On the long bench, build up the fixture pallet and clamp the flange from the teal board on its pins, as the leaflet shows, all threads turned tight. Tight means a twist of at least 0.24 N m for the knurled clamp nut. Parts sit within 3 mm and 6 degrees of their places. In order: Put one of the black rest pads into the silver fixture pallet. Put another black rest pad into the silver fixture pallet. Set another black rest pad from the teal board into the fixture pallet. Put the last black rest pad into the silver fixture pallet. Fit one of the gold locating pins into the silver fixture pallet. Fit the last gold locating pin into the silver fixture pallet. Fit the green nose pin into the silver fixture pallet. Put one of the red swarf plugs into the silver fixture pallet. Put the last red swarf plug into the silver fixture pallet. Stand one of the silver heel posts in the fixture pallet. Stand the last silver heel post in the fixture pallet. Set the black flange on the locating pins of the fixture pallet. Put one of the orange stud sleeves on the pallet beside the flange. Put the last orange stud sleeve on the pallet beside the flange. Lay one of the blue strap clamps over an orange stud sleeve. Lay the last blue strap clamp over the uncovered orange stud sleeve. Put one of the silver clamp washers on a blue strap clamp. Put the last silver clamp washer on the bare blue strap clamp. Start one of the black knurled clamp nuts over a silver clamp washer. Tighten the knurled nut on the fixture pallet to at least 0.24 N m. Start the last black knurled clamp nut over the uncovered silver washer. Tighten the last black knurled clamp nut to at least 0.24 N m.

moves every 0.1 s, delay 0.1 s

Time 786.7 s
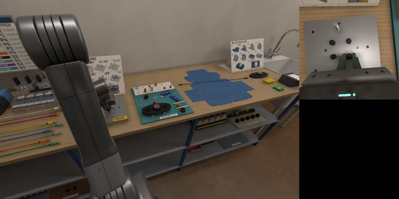C539 R435638404489593536596500530018e455515323

hold
hold
hold
R501500499
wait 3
R501503499
R501508499
R501511500
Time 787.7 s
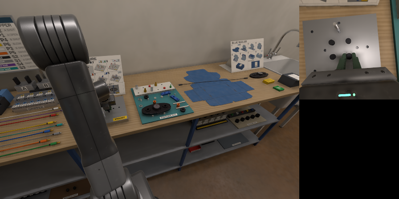C539 R435640403489593536596500530018e455516324

R500510500
R500506499
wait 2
R500500499500500500510
R500500499500500500508
hold
